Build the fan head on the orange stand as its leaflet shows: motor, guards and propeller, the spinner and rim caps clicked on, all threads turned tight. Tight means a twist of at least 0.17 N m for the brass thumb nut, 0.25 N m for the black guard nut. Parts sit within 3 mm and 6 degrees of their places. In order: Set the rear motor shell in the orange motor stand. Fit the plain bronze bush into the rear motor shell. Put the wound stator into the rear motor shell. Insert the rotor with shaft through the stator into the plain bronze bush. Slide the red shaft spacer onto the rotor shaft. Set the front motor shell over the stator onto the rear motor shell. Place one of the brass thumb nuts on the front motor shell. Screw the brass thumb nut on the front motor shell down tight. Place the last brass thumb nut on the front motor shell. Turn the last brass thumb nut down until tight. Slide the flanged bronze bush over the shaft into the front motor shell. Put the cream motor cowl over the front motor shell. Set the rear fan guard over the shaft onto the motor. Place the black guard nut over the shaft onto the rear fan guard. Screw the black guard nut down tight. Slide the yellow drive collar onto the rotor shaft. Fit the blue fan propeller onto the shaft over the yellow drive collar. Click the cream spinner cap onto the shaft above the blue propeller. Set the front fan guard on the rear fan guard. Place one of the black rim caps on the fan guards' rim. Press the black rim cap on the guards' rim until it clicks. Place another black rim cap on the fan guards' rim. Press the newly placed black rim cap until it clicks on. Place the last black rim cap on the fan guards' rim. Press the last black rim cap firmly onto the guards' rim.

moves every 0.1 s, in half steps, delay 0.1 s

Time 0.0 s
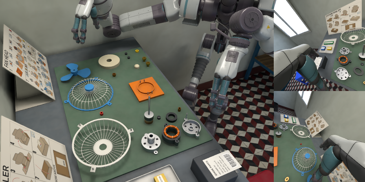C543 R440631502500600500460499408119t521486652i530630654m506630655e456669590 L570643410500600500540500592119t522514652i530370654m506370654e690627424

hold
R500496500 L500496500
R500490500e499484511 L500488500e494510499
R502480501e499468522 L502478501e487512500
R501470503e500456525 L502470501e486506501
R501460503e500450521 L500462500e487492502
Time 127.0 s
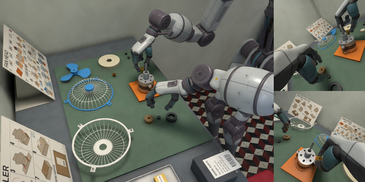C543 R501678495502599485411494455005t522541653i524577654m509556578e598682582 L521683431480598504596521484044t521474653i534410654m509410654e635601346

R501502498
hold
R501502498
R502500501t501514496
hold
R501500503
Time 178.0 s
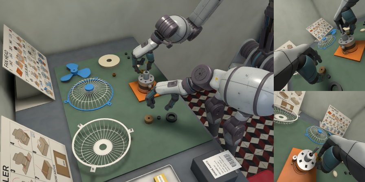C543 R501680493500600500401500489009t521537653i524578654m509554591e578675589 L521683431480598504596521484044t521474653i534410654m509410654e635601346

R500500500498416499500t500498500
R499500502496422498500t501501501i500500501m500500502
R499498502496448498500t500504501i500497501
R499498502496478498500
R500500500496506498500t500502500
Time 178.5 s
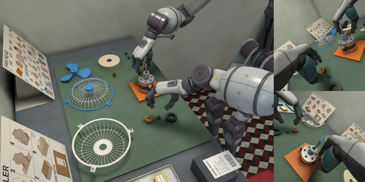C543 R501680493499600501425500434010t521537653i523580655m509554593e569662608 L521683431480598504596521484044t521474653i534410654m509410654e635601346

R501500498498528499500t501510497i502489497m500500498
R501500498500554500500t502517495i503483495m500499496
R500500500500576500500t502517495i503482494
R500498500502586501500t503518495i503482494m500500496
R501498498504580502500t503520494i503481493m500500496
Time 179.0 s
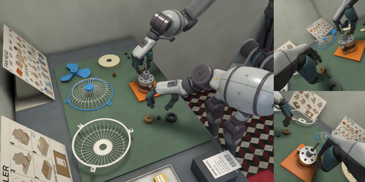C543 R501681493501600499408500461005t521540653i524576655m509553590e574669600 L521683431480598504596521484044t521474653i534410654m509410654e635601346

R501498498504550502500t503519494i503482494m500500496
Rt503518494i502483494m500500496
R500498500502504501500t504517495i502484495m500500496
R500498500
Rt503511497i502489497m500500498
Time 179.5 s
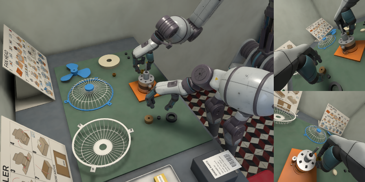C543 R501681493500600499400500497004t520540653i524576655m509554584e579676586 L521683431480598504596521484044t521474653i534410654m509410654e635601346

R500498500502502501500t500503499i500497499m500500501
Rt499500500i500500499m500500502
R500498500500490500500t499500500i500501500
R500498500500470500500t500499500
R499500502500446500500i500501500e478464575
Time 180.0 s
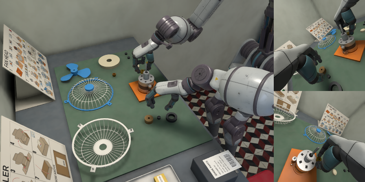C543 R501680493500600500400500496007t520538653i524578655m509553584e578676586 L521683431480598504596521484044t521474653i534410654m509410654e635601346

R499502502498426499500t500497500i499503500
R499500502498416499500t501496500i499505500m500500503
R499500502496422498500t501503500i499498500m499501509
R498498499496448498500t501503500i500498500
Rt502513497i502488497m500501503
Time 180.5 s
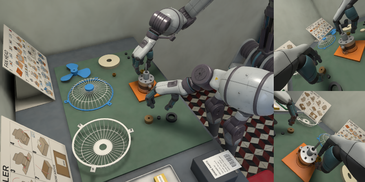C543 R501680493499600501420500440012t521535653i523582655m509553588e570664607 L521683431480598504596521484044t521474653i534410654m509410654e635601346

R501500498496506498500t502521494i503480494m500500496
R500500500498528499500t503526491i504476491
R500500500500554500500m500500496
R500500500500576500500m500500496
R500498500502586501500m500500496
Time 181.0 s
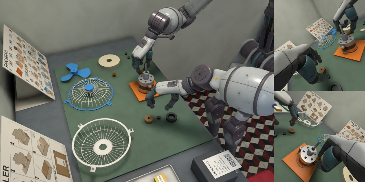C543 R501680493500600499415500448005t521540653i524576654m508554588e572666604 L521683431480598504596521484044t521474653i534410654m509410654e635601346

R500498500502580501500t503517495i503484495m500500498
R501498498504554502500t501505499i501495499m500500501
Rt500499500i500501500m500500503
R500500500502494501500
R499500502500470500500
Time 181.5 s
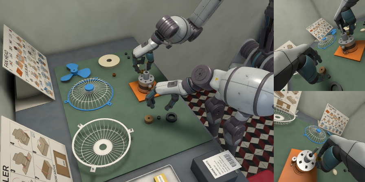C543 R501680493500600499400500498007t520539653i524577655m509554586e579676586 L521683431480598504596521484044t521474653i534410654m509410654e635601346

R500500500500444500500t501500500i499500500e477464574
R500500500500426500500t500497500i499503500
R499500502500418500500
R499500502498422499500t501502500i500501500m500500506
R497498501496446498500t501502500
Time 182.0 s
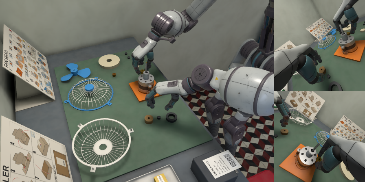C543 R501680493499600501413500452011t520536653i523580654m509554587e572667603 L521683431480598504596521484044t521474653i534410654m509410654e635601346

Rt502512498i502490498m500500502
R501500498496506498500t502520494i503481494m500500496
R501500498498530499500t503525492i504477492
R501500498500556500500m500500496
R500498500500576500500t503524492i503478492m500500496
